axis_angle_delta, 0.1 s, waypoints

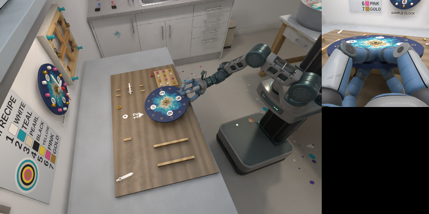R 681 -125 104, 98 18 0, 12 -70 -71, 10, tips 0 -10 154, 10 0 155, 0 20 153, -20 0 153. Base. Camera 967 509 839, -15 -62 -77, -95 31 -6

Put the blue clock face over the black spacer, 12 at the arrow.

position: 0.1 -1.0 0.1; rotation: 0.17 -0.86 0.48 0.8; gripper: 0.0; thumb: 0.2 2.8 -2.2; index: -4.1 -0.4 -4.1; middle: 0.5 -3.2 -2.1; ring: 3.0 -0.5 -1.9
base: 0.0 0.0 0.0
